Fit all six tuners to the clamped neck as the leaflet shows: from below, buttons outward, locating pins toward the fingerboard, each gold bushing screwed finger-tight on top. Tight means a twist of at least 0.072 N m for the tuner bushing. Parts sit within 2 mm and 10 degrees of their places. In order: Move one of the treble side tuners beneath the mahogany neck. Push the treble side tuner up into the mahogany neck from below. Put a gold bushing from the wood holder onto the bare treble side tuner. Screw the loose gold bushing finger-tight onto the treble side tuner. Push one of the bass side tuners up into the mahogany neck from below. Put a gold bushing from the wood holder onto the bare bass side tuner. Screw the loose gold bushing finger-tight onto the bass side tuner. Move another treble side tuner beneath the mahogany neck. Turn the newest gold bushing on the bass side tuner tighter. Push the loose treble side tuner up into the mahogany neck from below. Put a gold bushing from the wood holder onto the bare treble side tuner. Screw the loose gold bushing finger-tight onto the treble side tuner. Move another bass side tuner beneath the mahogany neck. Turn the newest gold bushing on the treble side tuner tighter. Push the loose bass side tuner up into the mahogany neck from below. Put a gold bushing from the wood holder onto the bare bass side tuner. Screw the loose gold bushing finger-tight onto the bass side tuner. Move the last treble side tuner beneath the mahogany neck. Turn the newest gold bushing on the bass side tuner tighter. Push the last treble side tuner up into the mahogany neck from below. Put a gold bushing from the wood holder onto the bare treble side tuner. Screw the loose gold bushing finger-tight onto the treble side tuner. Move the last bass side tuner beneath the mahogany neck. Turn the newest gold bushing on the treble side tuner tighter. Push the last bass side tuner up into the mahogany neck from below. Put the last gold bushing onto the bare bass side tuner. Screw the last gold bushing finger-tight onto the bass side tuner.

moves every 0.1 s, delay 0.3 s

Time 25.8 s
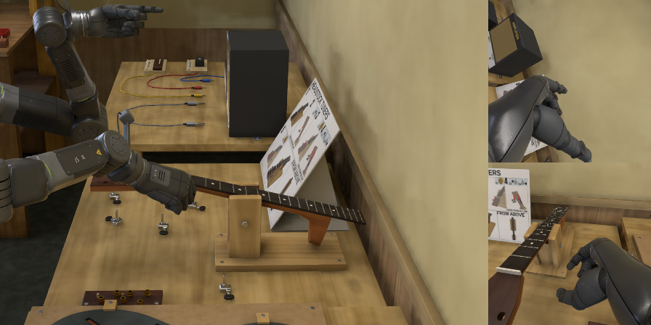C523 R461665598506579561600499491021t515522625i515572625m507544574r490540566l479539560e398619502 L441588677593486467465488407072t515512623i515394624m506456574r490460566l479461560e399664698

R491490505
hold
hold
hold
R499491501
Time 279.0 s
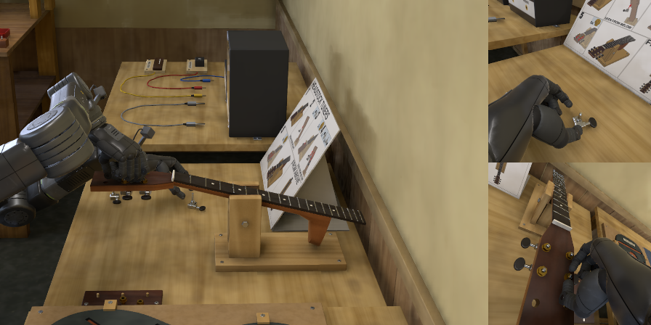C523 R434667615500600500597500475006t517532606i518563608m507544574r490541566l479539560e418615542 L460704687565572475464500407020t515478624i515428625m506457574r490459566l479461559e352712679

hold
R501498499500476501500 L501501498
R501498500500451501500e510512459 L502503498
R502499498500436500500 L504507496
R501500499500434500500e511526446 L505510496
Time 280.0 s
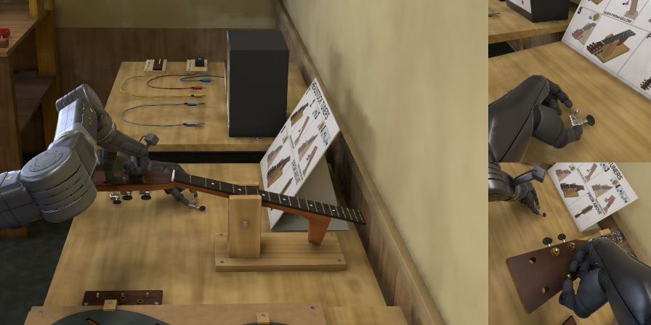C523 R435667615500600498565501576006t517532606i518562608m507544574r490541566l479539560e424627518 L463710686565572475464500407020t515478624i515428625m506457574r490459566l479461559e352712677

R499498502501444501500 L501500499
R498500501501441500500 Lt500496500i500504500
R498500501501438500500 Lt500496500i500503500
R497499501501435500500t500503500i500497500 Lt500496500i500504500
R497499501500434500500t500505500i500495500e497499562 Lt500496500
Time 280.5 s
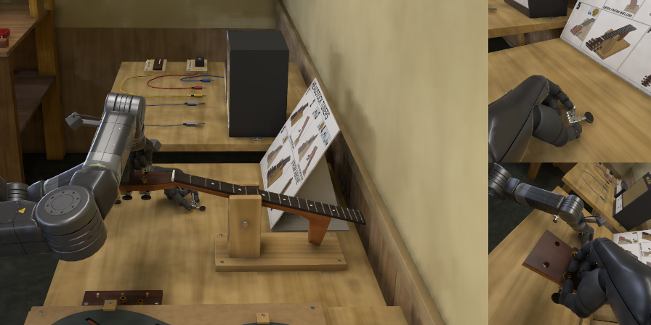C523 R435667616500600499486501599006t517532606i518562608m507544574r490541566l479539560e427641519 L464712685565572475464500407016t515474624i515430625m506457574r490459566l479461559e352713677

R497499500500440500500e492486558 Lt500496500i500504500
R498499499499462500500t500501500 Lt500497499i500503499
R498499499499484500500t501501498i501497498m500500499l500500499e495487517 Lt500490497i501510497m500500498r500500498l500500498
Rm500500498r500500498l500500498 Lt501485495i502515495m500500497r500500497
R499499498500505499500t500503499i500497499m500500498e500493493 Lt500491498i501508498m500500497l501500497
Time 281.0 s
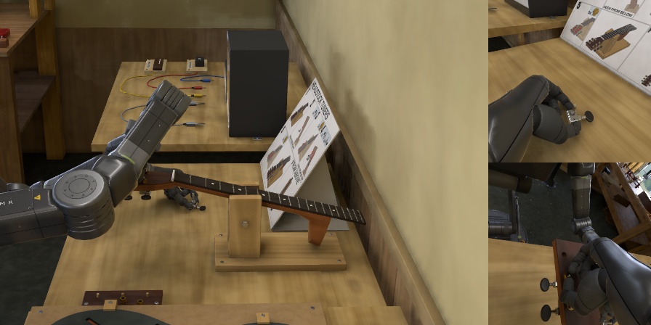C523 R434667616499600501407499536001t517535606i518558608m507544574r490541566l479539560e427643546 L464712686565572475464500407010t515471625i515433625m506457574r490459566l479461559e352713677

R500499498500527499500t500504499i500496499m500500498r500500498l501501498 L499495499t500494499i501506499m500500497r500500497
R501499498499549499500t500505499m500500498r500500498 L498492497500501500500m500500497r500500497l501499498
R502500497500562500500t501506498i501495498m500500498l500501498 L494486491500506500500t501494498m500500497l500500498
R501500497500565500500t501507497i501494497m500500498r500501498 L489482485500511500500t501492498i501508498m500500497r500500497l500500498
R501500497501563499500i501493497m500500498e494484449 L483479478500517500500
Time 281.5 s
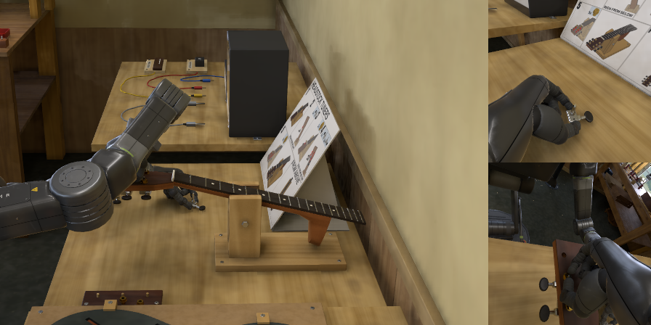C523 R434667616500600499415500552001t517535606i518557608m507544571r490541563l479540557e427640543 L464711686565572475464500407009t515470624i515434625m506457570r490459562l479461556e352713677

R500500498501559499500t501508496i502492496 L479478473500521500500m500500497r500499497l500499498
R500500498501556499500 L476480469500524500500t501491498i501509498m500500497l500499498
R499500498501554500500e488466487 L475482467500526500500t501489497i501511497r500499498e492497509
R499500498501553500500t501509496i501491495m500500499r500500498l501500499e485458498 L475486465500527500500t501487497i501513497m500499498r500499498l500499499e488494515
R499500498500553500500t501510495i501490494m500500498l500500498 L475488464499527500500t502486496i502514496l500499499
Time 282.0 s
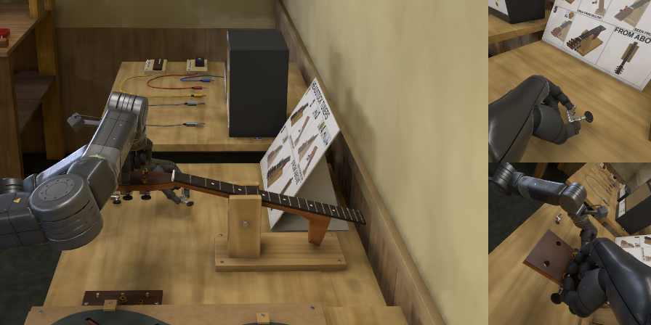C523 R435667616500600499509501600001t518535606i519558608m507544569r490541561l478540556e425633516 L456702674555572458439500421009t515470624i515434625m506457565r490459558l478459552e348711683

R499500498500555499500 L474491464499528500500t502484495i503516495m500499499r500499499
R499500498499558499500t501511494i502489493e486464536 L472494462499530500500t502482494i503518494r500499499
R499500498499562499500 L471498458500532500500
R498500498499565499500t501513494i502488493m500500499r499501499l501501499e483471557 L470504456500533500500
R498500498499563499500 L470509455500533500500
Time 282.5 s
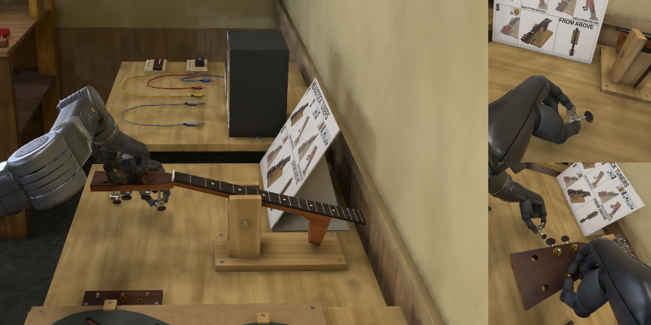C523 R435667615499600500584501554001t518535606i518558608m507544567r490541559l478540554e419614522 L443697656531572438410500456009t515469624i515435625m506455563r490458556l478458551e343709689

R499499498499544499500t502514493i503487492m500501498r500501499 L470514454500533500500
R499500498499521499500t501512494i502489493 L471517454500533500500
R500500498t501504498i501495498m500500501 L473519456499531501500
Rt500499500i500501500 L476517462499527501500
L482513472500519500500
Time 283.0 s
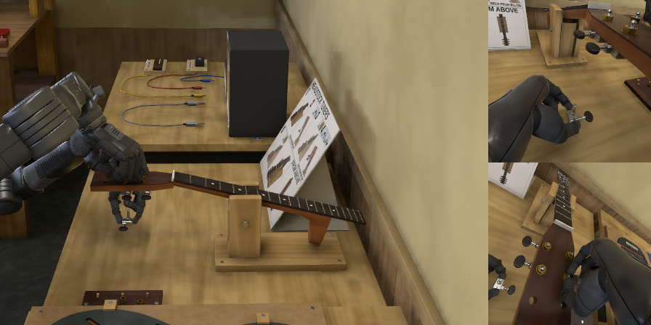C523 R434667615499600500597501477001t517535606i518558608m507544565r490542558l479541553e413606541 L429701637498572431400500503009t515469624i515435625m506455563r490457556l478458551e341709689

Rt500498500i500503500 L487509480500513500500t501485495i502515495
Rt500497501i500503500 L494505490500507500500t501487496i502513496
Rt500496502 Lt500493498i501508498
Rt500498500i499502500 Li501507498
Rt500500499m500499503r500500502l500499502 L499498499
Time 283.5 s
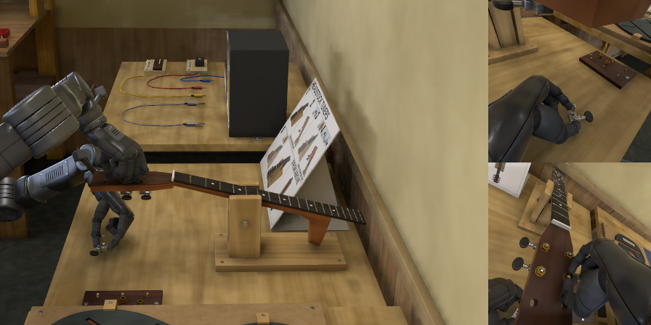C523 R434667615500600500597500475003t517533606i518559608m507544566r490542558l479541553e412606542 L419708622474572436407500538009t515469624i515435625m506455563r490457556l478458551e344712685

Rt500501499m500499505l500498503 Lt501492498
R499498499500489500500i500501500m500500506r500497504l501498503 L499499499
R500498500501468500500r500498504l501498503e506503470 L500501499
R501499499501450500500r500499504 L500503499499500500500
R501499499501441500500m499500502r500500502l500500502 L499505498498501500500
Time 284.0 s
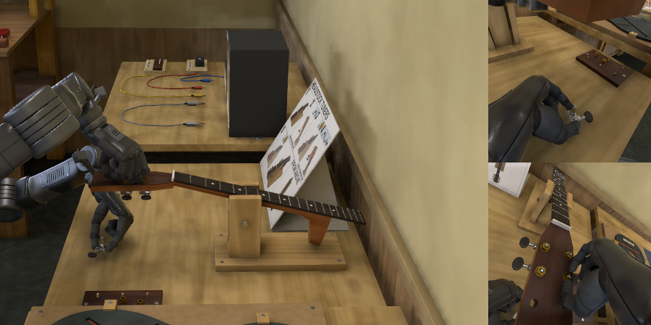C523 R434667615500600499597500476006t517531606i518562608m507543570r490542560l479540555e412606543 L418709622473572436408500539010t515470624i515434625m506455563r490457556l478458551e344712684

R501500500500440500500r500500502e516529451 L499506499497501499500
R501499501500442500500 L499505500497501499500
R500498501501444500500l500501501 L499503500
R499499501501445500500e513537478
R500499501501446500500e515544490 Lt501494499i501506499
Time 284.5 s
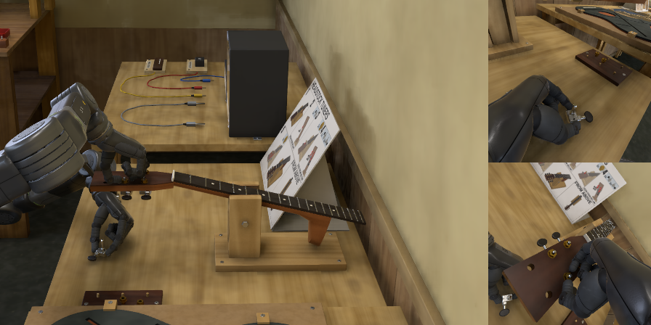C523 R435667615500600499577501564006t517532606i518563608m506543574r490540565l479538558e419616520 L418711622473570434408502540010t515470624i515434625m506455563r490457556l478458551e343714684

R500499501501447500500e517550505 L499499499500501500500t500498500i500502500
R500500500501445501500 L499499500t500501500i500499500
R499500500500442501500 Li500499500
R498499501500440500500 Lt499502500i500499500
R497499502500439500500e504512551 Lt500502500i500498500
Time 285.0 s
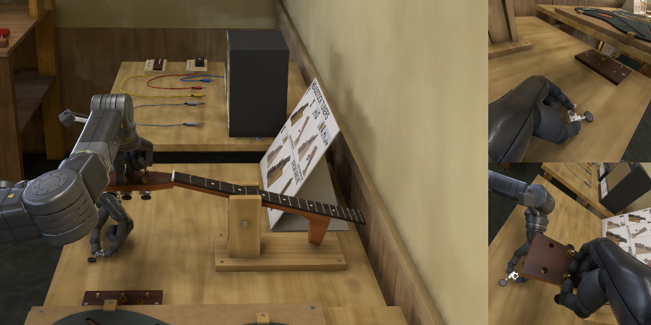C523 R435667616500600500507500600006t517532606i518563608m506543574r490540566l479539559e425632516 L418712621472569433409502541011t515470624i515433625m506455563r490457556l478458551e342714683

R497499501500439500500t500501500i500499500 Lt500504500i500496500
R497499501500439500500t500505500i500495500 Li500497500
R497499500500439499500e488487563 Li500500499
R497499499500454500500i501495500 L500497500t500503500i500501500m500501503r500501502l500501502
R498498499499477499500t500497500i500499499 L500494501m500501505r500502504l501502502
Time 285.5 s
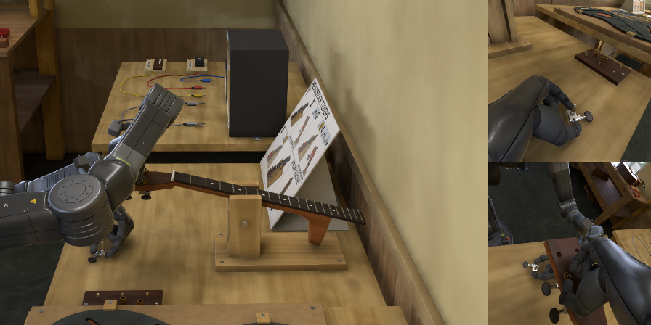C523 R434667616500600500420500560006t517532606i518562608m506543574r490540566l479539559e428643535 L418712622472569434409502541016t515474624i515430625m506455563r490457556l478458551e343714683

Rt500501498i501496498m500500499r500500499l500500499 L501490503i500499501m500500506r500501504l501502503
Rt499503497i500496497m500500497r500500498l500500498 L503485506i500499500m500500506l501502503
Rt500505498i501495498r500500497l500500498 L504481509500498501500m500500502r500501505l500501505
Ri501494498m500500497l500501498 L504478511498497501500t500498500i500502500m500500505r500501506l500500505
R500499499500510500500t500506497i501493497m500500497r500501498l500501498 L503477513495493502500t500497500
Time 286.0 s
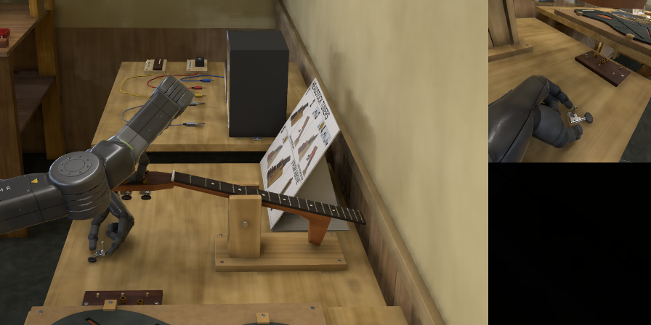C523 R434667616500600500401500514001t519534606i519557607m506543573r490540565l479539558e424640553 L419709623472569434409502541020t515477624i515429626m506456569r490459560l479461554e344713684

R500499499500525500500t499507497r500501498e507500475 L503477515492488503500t501492499i501507499m500500502r500500501l501499501
R501500499500536500500t500508496i502492496m500500498 L503480516488481504500t500498500i500503500m500500501r500500501l500500501
R501499498500539499500 L502482516484475504500t500495499i500506499m499500500r500500499l501500500
R501500498500539499500t500509496i501491495r499500499l501500499e505500459 L501483517481472503500t500502500i500499500m500500501r500500501l500500501e465519495
R500500498500538500500t500510495i501490494m500501499r499501498 L500483518480471501500
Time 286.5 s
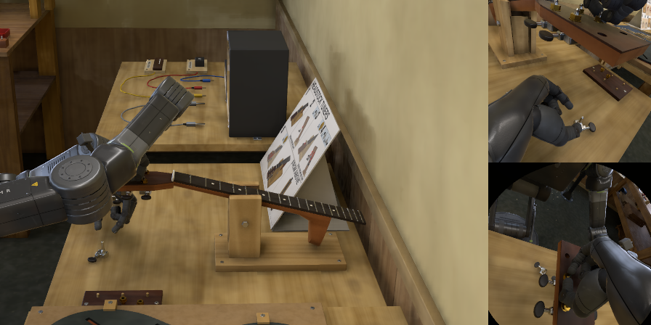C523 R434667616499600500406500533001t518534606i518557608m506543569r490541561l478540556e426640548 L421699629478563425404502529012t515472624i515433625m507456573r490460565l479461559e344710687

R500500498500536500500 L500483516480471499500
R501500498501536500500t501511494i502489494m500500499l500500499e499493468 L500484516480471498500
R500500498500536500500 L500484515480471496500
R500500498501536500500t501513494i502488493m500500499r500500499l500500499 L500484514481470494500e475528458
R500500498500535500500 L500483513482470491500e481530444
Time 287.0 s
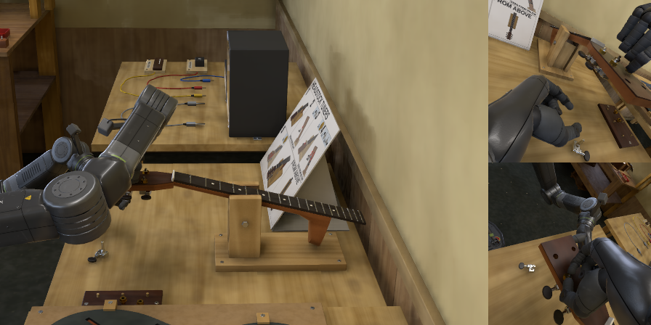C523 R434667616500600499442500582001t518534606i519557608m506544567r490542560l479540554e428639530 L423690637517536408402502482014t515474624i516433625m507457574r490460566l479461560e328718685

R500500498500535500500t501514493i501487492m500501498r500500499l500501499 L501483513482470489500
R499500498500536500500t503514492i497488492r500501499 L501485512484472489500e492523433
R500500498500535499500t504515491i497487491r500501499l501501499 L501487510487476490500e496515444
R502500498500535499500 L502490507491482491500e498508459
R502500498500536500500t505516491i503485490m500500499r500500499l500500499 L502492504494487493500e500505469
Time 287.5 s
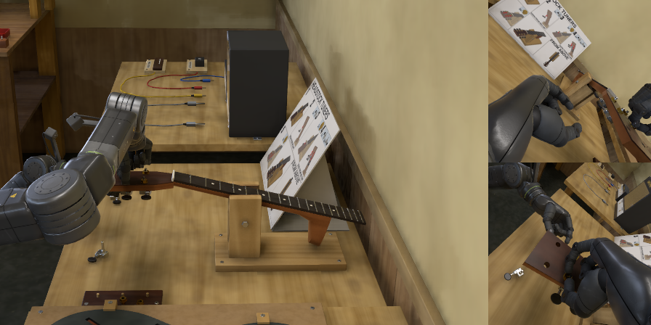C523 R434667616499600500498500600001t515535606i522556608m506545565r490542558l478541553e425633517 L425681645563502423423501437014t515474624i515433625m507457574r490460566l479461560e317731663

R501500498500536500500t505517490i503484489 L501495502497493496500e500502482
R501500498500536500500 Le500501491
R501500497499535499500
R501500497499536500500m500500499r500501499l500500499
R500500497499536500500e490477524
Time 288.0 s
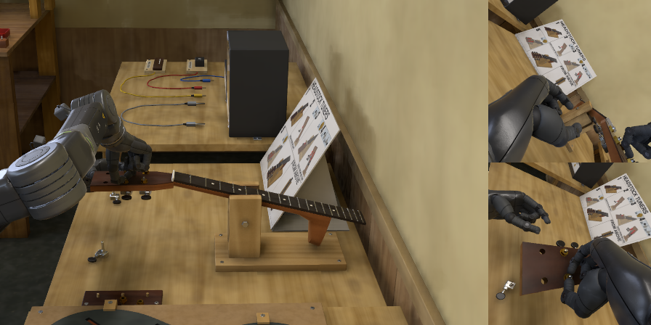C523 R434667616500600500554500584001t516535606i519557608m506545564r490542557l478541552e421621515 L426677649579486440440500420014t515474624i516433625m507457574r490460566l479461560e315736644

R500500497500536500500
R500500497500527499500
L499499498
R500500497499505500500
hold
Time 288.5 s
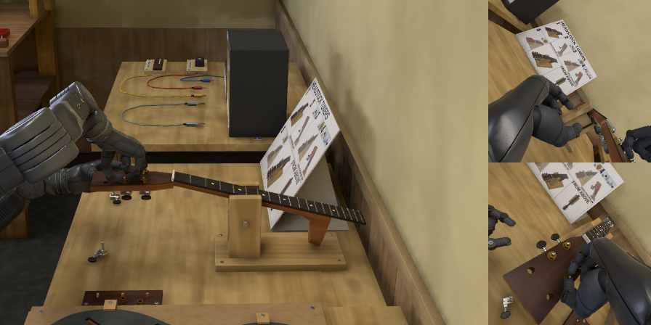C523 R434667616500600501592500538002t515534607i518557609m506545563r490543556l478541551e415609526 L426677649579486440440500420014t515474624i515433625m507457574r490460566l479461560e315735644

hold
Rt505512494i502489493
Rt501503499i500497499
Rt500499500i500501500
R500500498500500500500t499498500i500502500
Rt499497500i500503500
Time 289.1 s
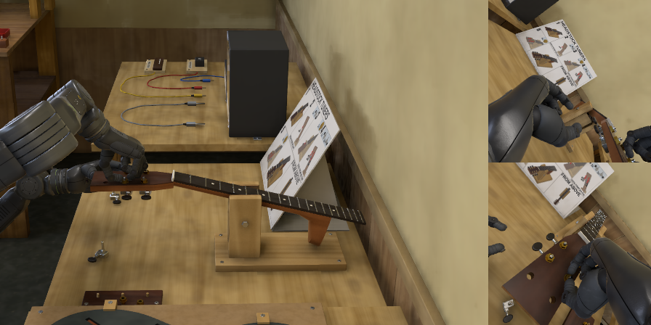C523 R434667616500600500594500535002t515534607i518557609m506545563r490543556l478541551e415608528 L426677649579486440440500420014t515474624i515433625m507457574r490460566l479461560e315735643

Rt499497500i499503500
Rt500494500i499508500m500499504r500498503l501499503
Rt501495501m500498507r500499503
Rt502497500i500505499m500498507r500498507l501498504
Ri500503499m500500506l500499504
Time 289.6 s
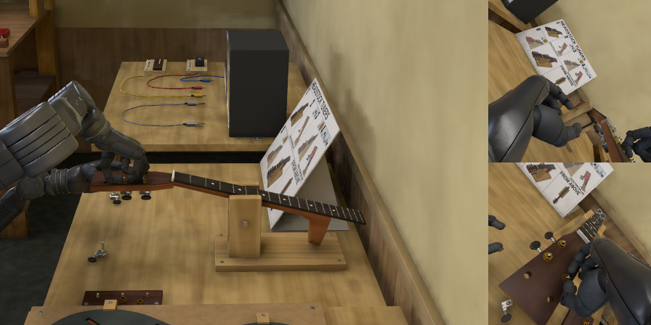C523 R435667615500600500594500534006t515531607i518560608m506545563r490543556l478541551e415608527 L426677649579486440440500420014t515474624i515433625m507457574r490460566l479461560e315735643

Rm500501504r500500503l500499504
Ri499502500m500501503r500500502l501500504
Rr500500502l501500502
hold
R499498499
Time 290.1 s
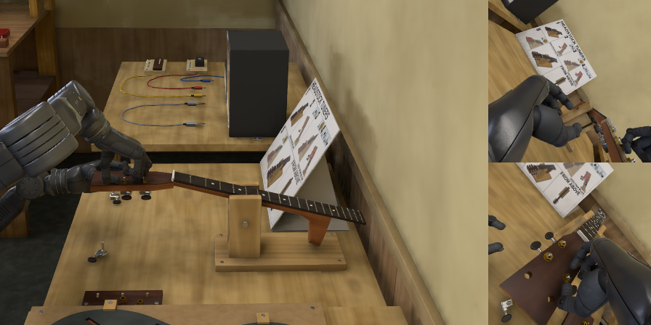C523 R435667615500600500594500534013t517527607i518567607m506543572r490541564l478539557e415608527 L426677649579486440440500420014t515474624i515433625m507457574r490460566l479461560e315735643

R499494499
R499489499i500499501
R499482500i500499500
R498480500
R498481500e494492499
R499487499
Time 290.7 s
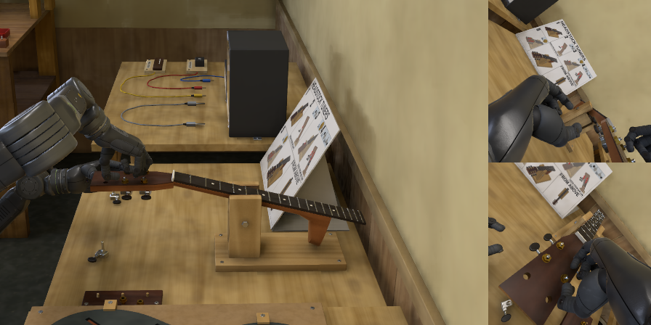C523 R435665615500600500594500534014t517527607i517568608m506544574r490541565l479539559e415608527 L426677649579486440440500420014t515474624i515433625m507457574r490460566l479461560e315735643

hold
R499497499
hold
hold
hold
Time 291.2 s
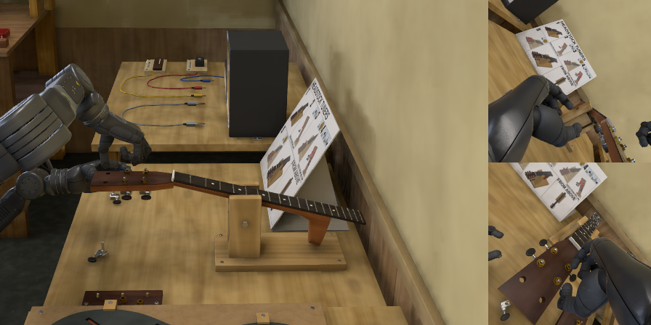C523 R435658615500600500594500534014t517527607i517568608m506544574r490541565l479539559e413605527 L426677649579486440440500420014t515474624i515433625m507457574r490460566l479461560e315736643

Rt501499502i500501504
Rt501492511i498511513
Rt501478517i498525517
Rt500469514i499532510
Rt500471505i500521503
Rt497484499i500511498
Rt497493498
Ri500503499
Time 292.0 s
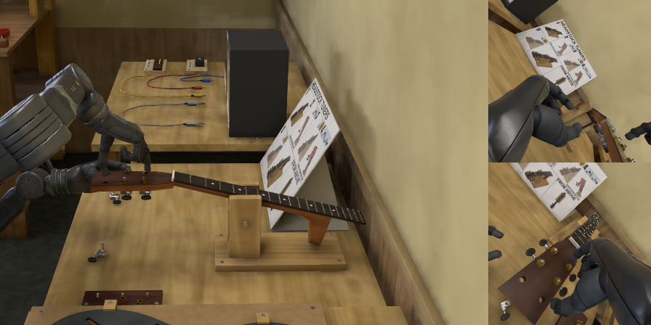C523 R435658615500600500594500534058t518499625i515599625m506544574r490541565l479539559e413605527 L426677649579486440440500420014t515474624i516433625m507457574r490460566l479461560e315736643

hold
hold
hold
R493497500501501500500t500505501i500499500
R484495501502503501500t500511502i500493502
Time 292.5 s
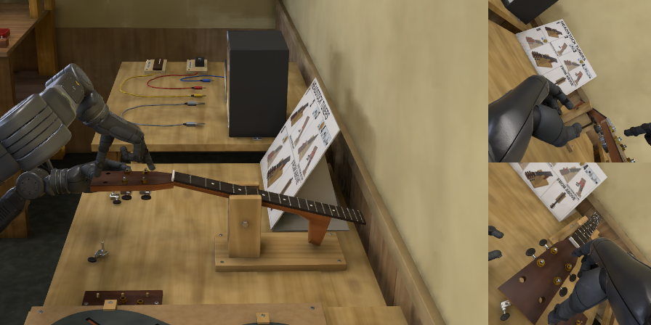C523 R435658615500600500594500534072t515488623i515605624m506544574r490541565l479539559e413605527 L426677649579486440440500420014t515474624i515433625m507457574r490460566l479461560e315736643

R468492501503505501500t500515501i500489501
R455491502504507501500t500513500i500490500e487484505
R443493501506510501500t500510500i500493499e483480508
R438500500508513502500t500511500i500492500e481479511
R440513497509515502500t500513500i500489500e483482514
R449528494509515502500t500511500i500489500e487488518
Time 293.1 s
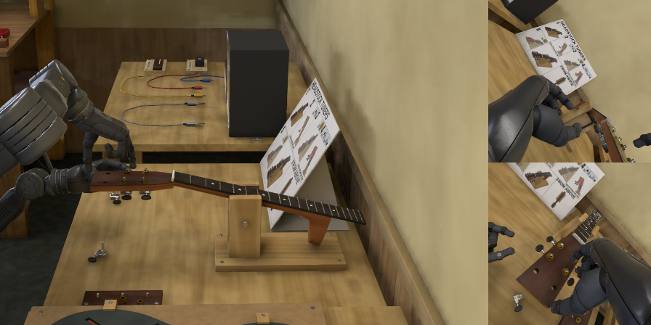C523 R422656616499600505596500527047t515505625i515591626m506544574r490541565l479539559e408599528 L426677649579486440440500420014t515474624i515433625m507457574r490460566l479461560e315736643

R463545491508516501500t500509500i500490500e494495522
R479556489508516501500t500501500i500495500e501504527
R497562490507516501500t500502500i500494500e509513530
R510563492507516500500t500501499i500496499
R523560498506517499500t501507499i501491499m500500499r500500499l500500499e522533531
